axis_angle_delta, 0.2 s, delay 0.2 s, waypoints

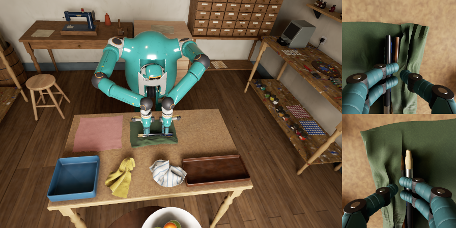R 504 -59 61, 0 0 -100, -100 0 0, 2, tips 0 -10 145, 12 9 146, -12 9 146. L 506 55 60, 0 -2 -100, 100 1 0, 2, tips 0 10 145, 12 -9 146, -12 -9 146. Base. Camera 1316 -81 1000, -71 14 -69, 13 99 7

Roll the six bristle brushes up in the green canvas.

right position: 1.1 0.0 -0.4; rotation: 0.19 -0.97 -0.13 0.3; gripper: 1.5; thumb: 0.0 -0.6 0.0; index: 0.0 0.6 0.1; middle: 0.0 0.5 0.1
left position: 1.0 0.5 -0.4; rotation: -0.02 -1.00 -0.01 0.8; gripper: 1.5; thumb: 0.0 0.6 0.0; index: 0.0 -0.6 0.1; middle: 0.0 -0.6 0.1
base: -0.1 0.0 0.0
